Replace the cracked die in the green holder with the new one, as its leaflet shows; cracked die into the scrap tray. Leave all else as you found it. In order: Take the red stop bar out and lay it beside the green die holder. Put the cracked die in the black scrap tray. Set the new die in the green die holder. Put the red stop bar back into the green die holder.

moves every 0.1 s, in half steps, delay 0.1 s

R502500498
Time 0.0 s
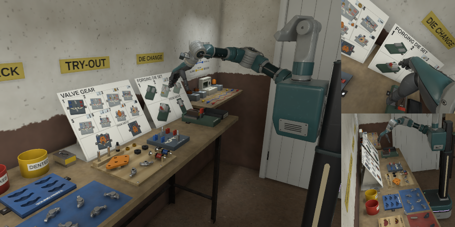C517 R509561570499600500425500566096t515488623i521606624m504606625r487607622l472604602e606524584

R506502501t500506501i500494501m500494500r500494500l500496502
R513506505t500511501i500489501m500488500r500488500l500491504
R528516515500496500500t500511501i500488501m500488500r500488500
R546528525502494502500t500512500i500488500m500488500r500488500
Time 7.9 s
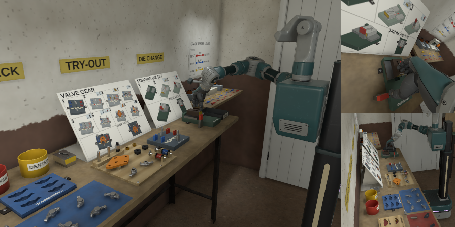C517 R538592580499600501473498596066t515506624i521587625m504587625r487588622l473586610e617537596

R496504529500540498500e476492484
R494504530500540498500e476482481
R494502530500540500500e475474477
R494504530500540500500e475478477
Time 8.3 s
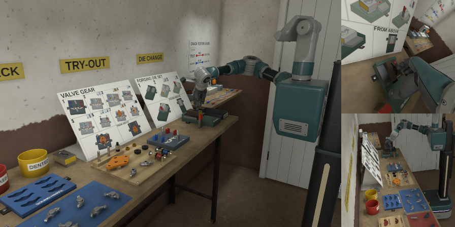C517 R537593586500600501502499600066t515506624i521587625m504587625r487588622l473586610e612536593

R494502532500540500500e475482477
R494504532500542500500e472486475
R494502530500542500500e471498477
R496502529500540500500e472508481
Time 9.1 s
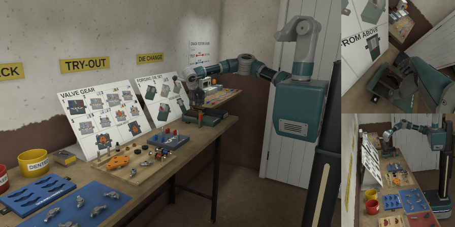C517 R534595598500600500551500586066t515506624i521587625m504587625r487588622l473586610e603533585

hold
hold
R501508496t500502500i500499500r500497500l499501499
R501518496t500508500i500497500m500498500l499501499
R502532498t500503500i500498500r500499500l499503499
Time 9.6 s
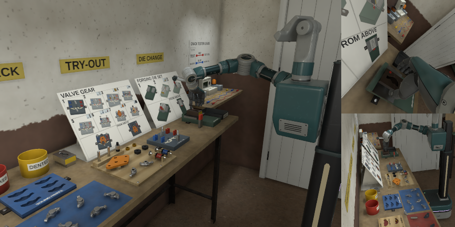C517 R535596599500600500552500585065t515506624i521587625m504587625r487587622l473586610e603534585

R502540498t500506500i500497500m500498500r500495500l499499499
R502536498t501517498i500490499m500494499r500494500l499497499
R502526498t500504500i500496500m500495500r500496500l499502498
R500512498t500498500i500495500m500495500r500495500
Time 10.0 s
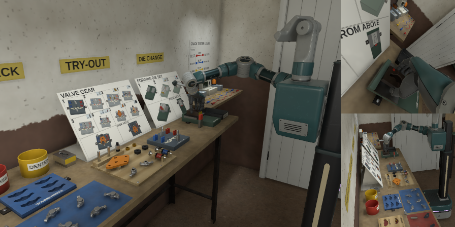C517 R535602598500600500552500585056t515513624i521584625m504585625r487583622l473582611e602537586

R502506498i501500500m500495500r500495500l500499499
Rm500495500r500495500l500495500
Rt500501500i500499500m501500500r500499500l500494500
Rt501516498i499491499m500497499r500497499l500495500
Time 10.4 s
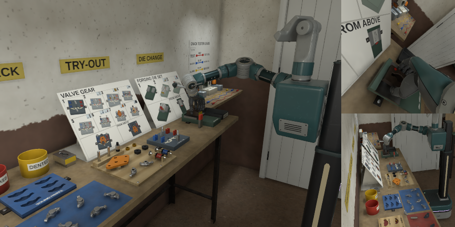C517 R535605599500600500553500585049t515514624i521580625m504578625r488577622l473581609e602538586

Rt502530493i499484498m500493498r500495499
Rt503537489i500480496m500489497r500494499l500498500
hold
Rt503536488i500478495m501487497l500497500
Rr501493499
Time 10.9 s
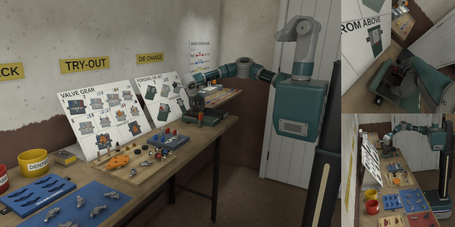C517 R535605599500600500552500585044t515519624i521578625m504578625r487577622l472576609e602538586

Rt503536488
R505498493
R516498487
R534498475
R554498462
R570498451e536466515
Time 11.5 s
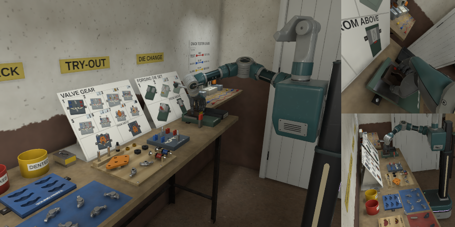C517 R537605597500600500552500585043t518519624i522578625m505577625r488576622l472574609e604537587

R577498447t499536488i498478495m499488497l501498500e537462513
R574496452e535470513
R564492464
R548478484
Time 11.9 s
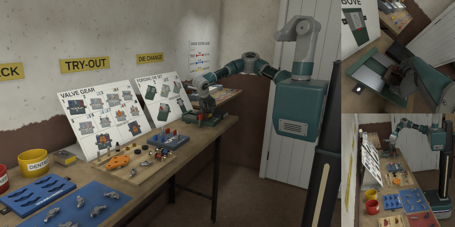C517 R550605588499600500552500585043t518518624i521577625m504576625r488575622l473573609e612531591

R532458508t498537487l499499500e533462501
R522450536e536454499
R523462561500498500500e542470508
R529478582e551496522
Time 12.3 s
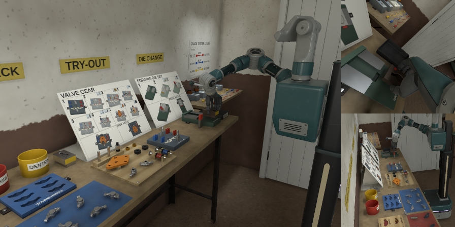C517 R558601588500600500552500585043t517518624i521577625m504576625r488575622l473573609e619525592

R535492599500496500500e559508529
R535498603l501500500e557522531
R532502596
R526500576502498500500t499537487
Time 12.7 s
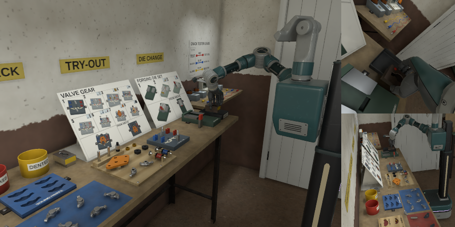C517 R564598605500600499551500586043t516518624i521577625m504577625r488576622l472573609e630526597

R519496551
R509494525
R504492507
hold
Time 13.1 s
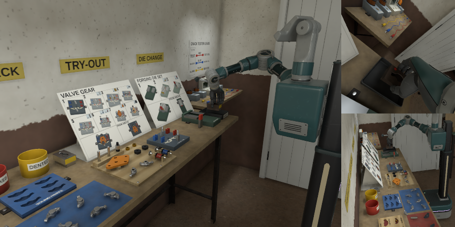C517 R569600620500600500550500587044t516518624i521577625m504577625r488576622l473573609e636529600

hold
hold
hold
R501506496500500498500
R503522495500502498500t499537488r500494499l500498500
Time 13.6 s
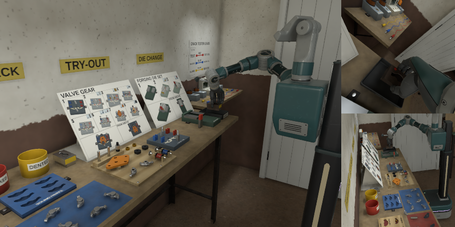C517 R569600620500600500550500587044t516518624i521577625m504577625r488576622l473573609e636529600

R504538497
R504540497
R501534496
R501520496
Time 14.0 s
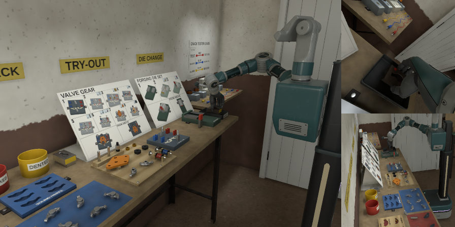C517 R569607620501600500551500586044t515518624i521577625m504577625r487576622l473573609e635532601

R499506496
hold
hold
R502502498t499529492i500484497m501491498r501495499l500499500
Rt499510498i500495499m500497499r500498500l500499500
